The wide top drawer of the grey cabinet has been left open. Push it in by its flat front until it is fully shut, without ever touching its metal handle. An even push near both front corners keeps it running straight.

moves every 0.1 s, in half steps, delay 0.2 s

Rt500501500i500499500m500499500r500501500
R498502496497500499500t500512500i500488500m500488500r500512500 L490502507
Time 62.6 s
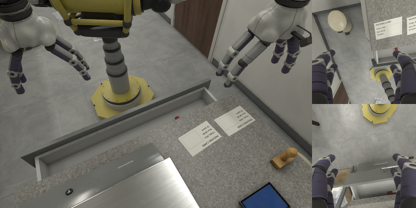C553 R405628377500600500596500528202t529383735i529616735m471616735r471384735e304564435 L589620376500600500404500472202t529617735i529383734m471383734r471617734e607550491

R496506491495498498500 L475506516499502498500
R491514486492498497500t500510500i500489500m500489500r500511500 L455510528497502495500
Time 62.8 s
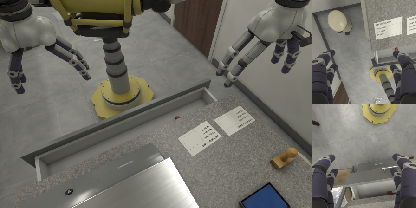C553 R405628377500600499596500528201t529387735i529613735m471613735r471387735e304564435 L589620376500600500404500472202t529617735i529383734m471383734r471617734e607550492

R489522481489496494500t500506499i500490499m500490499r500510499 L438512538497502493500
R488532475486496493500t500505500i500489500m500489500r500511500 L424520549498504492500
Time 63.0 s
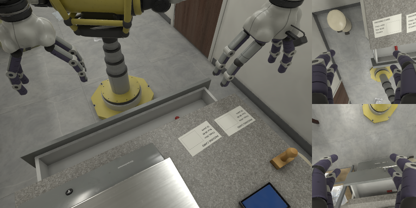C553 R405629375501600497596500529183t529395735i529604735m471604735r471396735e302564435 L584621379502600499404502472202t529617735i529383734m471383734r471617734e608550494

R486538471483496492500t500506500i500489500m500489500r500511500 L413526554497506493500
R490544469483496492500t500507500i500489500m500489500r500511500 L411534555497506493500
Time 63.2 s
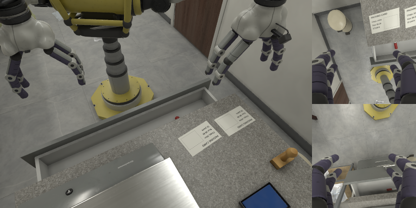C553 R403632372503600492595499531172t529399735i529597735m471597735r471403735e298566435 L576623384506600498404505473202t529617735i529383734m471383734r471617734e608548498

R490548469483496492500t500508500i500489500m500489500r500511500 L409540556497504495500
R490548469483496492500t500508500i500489500m500489500r500511500 L412542552500504496500
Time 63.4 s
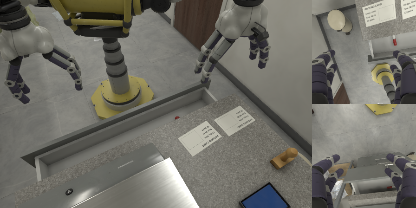C553 R402637369506599486595499532162t529403735i529591735m471591735r471409735e294569435 L567627390510599495404509475202t529617735i529383734m471383734r471617734e607546501

R493550470483496492500t500508500i500488500m500488500r500511500 L414546551500506496500
R494550472483496492500t500509500i500488500m500488500r500511500 L415548549497506495500
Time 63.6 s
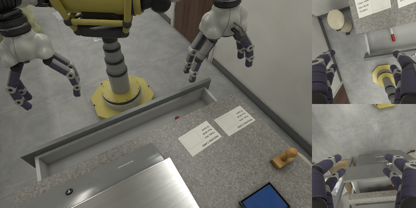C553 R402642365508598480594499534150t529408735i529584735m471584735r471416735e290572435 L558631395514599494404512476202t529617735i529383734m471383734r471617734e605544502

R495554471483496492500t500509500i500489500m500489500r500511500 L415556549497506495500
R498552472483496492500t500509500i500495500m500495500r500505500 L416562546499506494500
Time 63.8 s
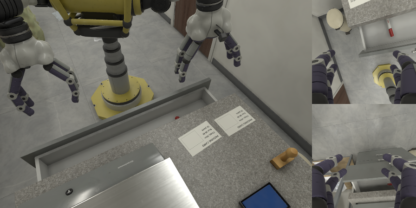C553 R401648362511596475594499535137t529414735i529577735m471577735r471423735e287575435 L549636400518598492404516477202t529617735i529383734m471383734r471617734e603540502

R500552471485496492500t500510500i500497500m500497500r500504500 L418566543499506494500
R500552471485494492500t500510500 L421570539497506493500e474492450
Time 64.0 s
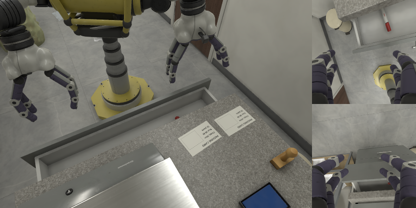C553 R401653359513594470593499537127t529419735i529571735m471571735r471428735e284578435 L540643405522597491404520479202t529617735i529383734m471383734r471617734e598536500

R502554471483494492500t500501500i500494500m500494500r500506500 L425574537497508493500e496526425
R504552471481496493500t500507500i500483499m500483499r500517499 L432582530497508493500e483524413
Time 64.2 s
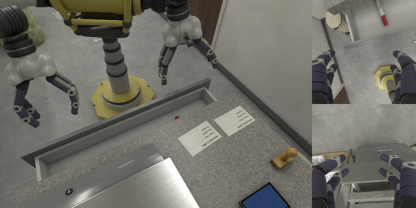C553 R401659355516592465592498539120t529426735i529571735m471571735r471429735e281582435 L532650410526596488405524480202t529617735i529383734m471383734r471617734e593533494

R507550472481496491500t500503500i500495500m500495500r500505500 L433588522496508491500e445496411
R505548473482496491500t500514499i500488499m500488499r500512499 L438592514497510488500e411478405
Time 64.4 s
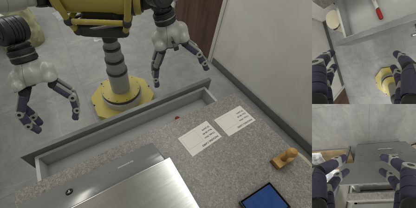C553 R402664352519590460592499540113t529427735i529565735m471565735r471434735e279585435 L525659413531594486406528482202t529617735i529383734m471383734r471617734e590534485

R505546473482494491500t500499500i500510500m500510500r500490500 L449596504496510486500e394482397
R509536476482494491500t500498500m500509500 L464590495496510486500e420516392
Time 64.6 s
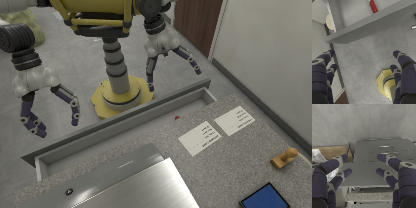C553 R403669349521587455591499542103t529432735i529561734m471561734r471439734e277589434 L518668415536592483407534484202t529617735i529383734m471383734r471617734e579530474

R507526481485496492500 L478576486494510487500e465558393
R508520485486498493500 L491564480494510487500e498586397
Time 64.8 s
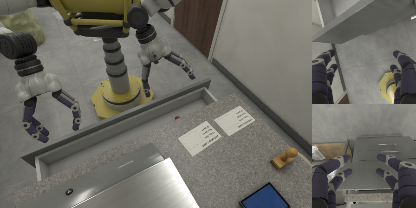C553 R403673346525583450590499544108t529432735i529565734m471565734r471435734e275593434 L515678414542588480409540486202t529617735i529383735m471383735r471617734e567530462

R508514485487496495500 L500550476494510487500e510588413
R506510489489496494500 L502540475492510488500e508582428
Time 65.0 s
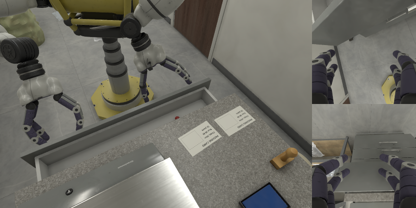C553 R405675344527580447590499545113t529431735i529569734m471569734r471431734e274595434 L514684412547585477412545488202t529617735i529383735m471383735r471617734e565539450

R502508490491498495500 L506528475494508487500e504568443
R503504492491498495500 L507516481495506489500e503552459
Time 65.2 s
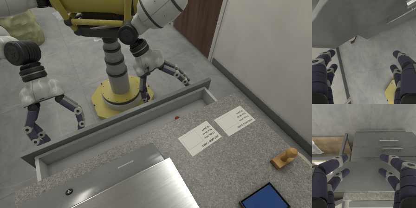C553 R405676343529578444589500546113t529431735i529570734m471569734r471431734e273597435 L514688409550582473414549490202t529617735i529383735m471383735r471617735e565547443

R506500489 L507506481497504493500e511538477
R508500483 L509502482e523530492
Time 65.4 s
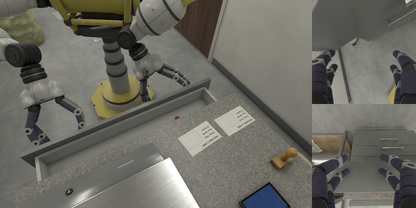C553 R406677341530575442589500546113t529431735i529570734m471569734r471430734e272598435 L515690407553580471416553491202t529617735i529383735m471383735r471617734e565553438

R511500481 L511502481e528528498
R510500484 L509500482e528528498
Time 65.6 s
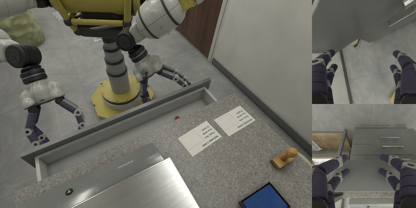C553 R406677340531575441588500547113t529431735i529570734m471569734r471430734e272599434 L516690405554579470416554491202t529617735i529383735m471383735r471617734e567556436

R506500489 L505500487e519520498
R503500488 L505500491
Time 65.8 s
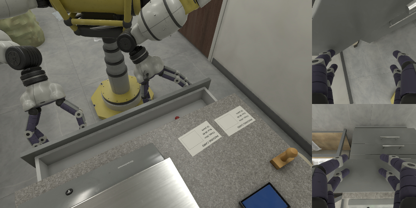C553 R407677338531575442589500547113t529431735i529570734m471569734r471430734e274599433 L517690403554579470416554491202t529617735i529383735m471383735r471617734e570559436

R503500492 L504500494
Rr500498501
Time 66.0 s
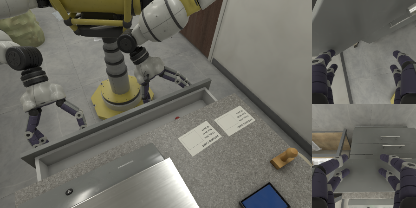C553 R408677337531575441589500546113t529431735i529570734m471569734r471431734e275599433 L518690402554579470416554491202t529617735i529383735m471383735r471617735e571560436

hold
hold
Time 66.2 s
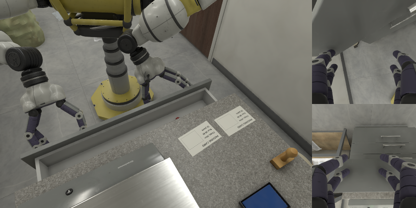C553 R408677337531575441589500546113t529431735i529570734m471569734r471431734e275599433 L518690402554579470416554491202t529617735i529384735m471383735r471617734e571560436

R504500489e505496497 L504500489
R510500478e516496492 L511500477e511504506
R518500463r500497500e529500486 L518502463
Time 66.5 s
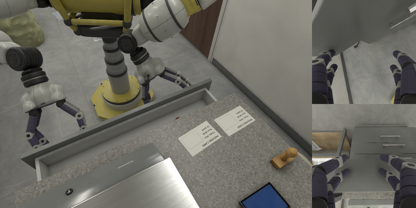C553 R408677337531575441589500546113t529431735i529570734m471569734r471431735e275599433 L518690402554579470416554491202t529617735i529384735m471383735r471617734e571560436

R523504456e536504483 L525504455i500498499
R528498447 L527500445
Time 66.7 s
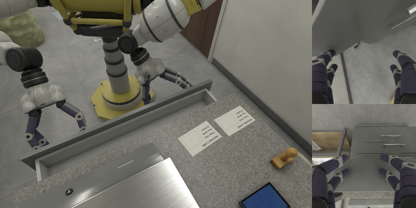C553 R409676334531575441589500546114t529431735i529570734m471569734r471430735e278599431 L519690399554579470416554491202t529617735i529384735m471383735r471617734e573561437

R529498444 L529498444i500499500
R529498440 L528500443
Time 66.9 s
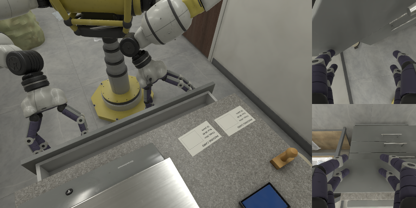C553 R412677329531575442589500546114t529431735i529570734m471569734r471429735e282599430 L522690394554579470416554490202t529617735i529383734m471383735r471617735e575562438

R528500443r500501500 L529500444
R529500444e545506483 L529500444
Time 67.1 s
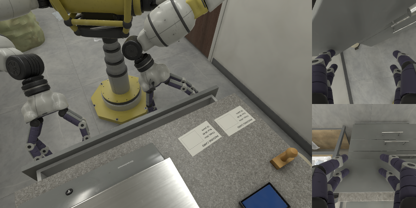C553 R415677323531576442589500546114t529431735i529570734m471569734r471429735e287600427 L525690388554579471416554491202t529617735i529383734m471383735r471617734e577563439

R528500443 L529500444e520512506
R529498444 L529500444e520514506
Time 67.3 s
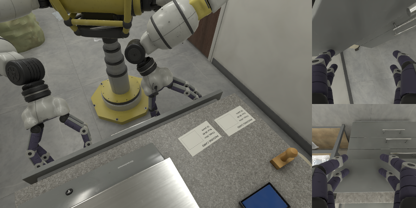C553 R418677317531576442589499546114t529431735i529570734m471569734r471429734e293601425 L528690382554579471416554491202t529617735i529383735m471383735r471617735e578563439

R529500444 L529500444e519512507
R524500453 L524500451e513508505
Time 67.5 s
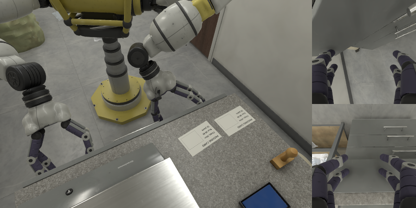C553 R421677311531576442589499546114t529431735i529570734m471569734r471430734e298602423 L531690376554579471416554491202t529617735i529383735m471383735r471617734e580565440

R520500462 L520500462
R515500471 L515500471i500500499
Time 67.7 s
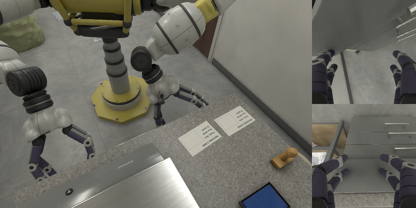C553 R424677306531576442589499546114t529431735i529570734m471569734r471430734e303603422 L534690371554579471416554491202t529617735i529383735m471383735r471617735e580566440

R511500477 L513500476
R508500483 L509500482
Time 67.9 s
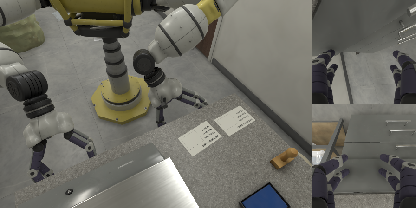C553 R426677302531576442589499547114t529431735i529570734m471569734r471429734e307604421 L536690367554579471416554491202t529617735i529383735m471383735r471617735e581566440

R505500487 L506500489i500500501
R503500492 L501500493i500500501
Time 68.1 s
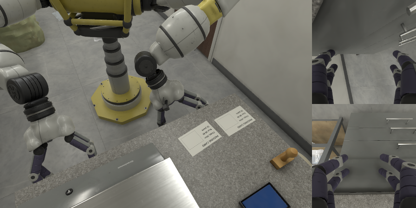C553 R427677300531575442588500547114t529431735i529570734m471569734r471430734e309605421 L537690364554579471416554491202t529617735i529383734m471383735r471617735e581566440

R502500495 L502498495
R501500497 Li500501500
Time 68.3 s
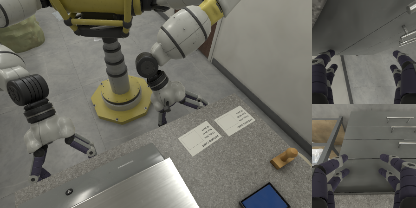C553 R428677298531575442588500547114t529431735i529570734m471569734r471430734e309605420 L537690363554579470416554491202t529617735i529382734m471383735r471617735e581567440

Li500501500
hold
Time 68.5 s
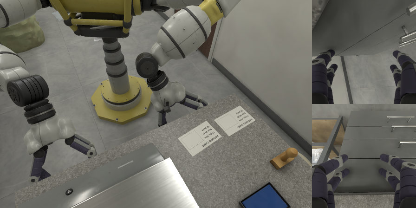C553 R428677298531575442589500546114t529431735i529570734m471569734r471430734e309605420 L538690363554579470416554491202t529617735i529383735m471383735r471617734e581566440

hold
R493500514t500488500i500512500m500512500r500487500 L492500515
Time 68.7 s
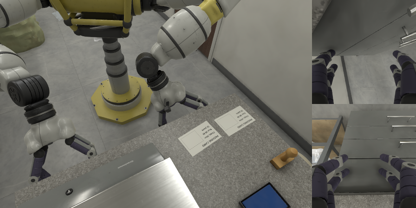C553 R428677298531575441589500546114t529431735i529570734m471569734r471430734e309605420 L538690363554579470416554490202t529617735i529384735m471383735r471617735e581566440

R484500532t500478500i500524500m500524500r500471499 L482500533
R470500558t500466500i500532500m500532500r500466499 L470500558500502500500e499494503
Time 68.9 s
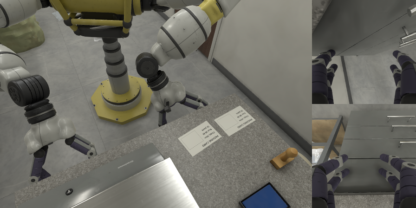C553 R428677298531575441589500546114t529430735i529570734m471570734r471430734e308605421 L538690363554579470416554490202t529617735i529384735m471383735r471617735e581566440

R460500576t500464500i500530501m500530501r500471501 L460500576e493492499
R456500585t500476500r500483501 L458500584e484490494
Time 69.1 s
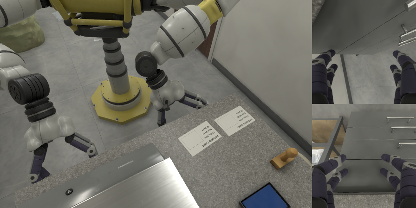C553 R425677303531575441589500546145t529415735i529585735m471585735r471412735e302604422 L535690368554579469416554491202t529617735i529384735m471383735r471617735e581565440

R456500585i500515499m500515499r500487500 L458500584e479486492
R465502567i500508499 L467502566e481490491
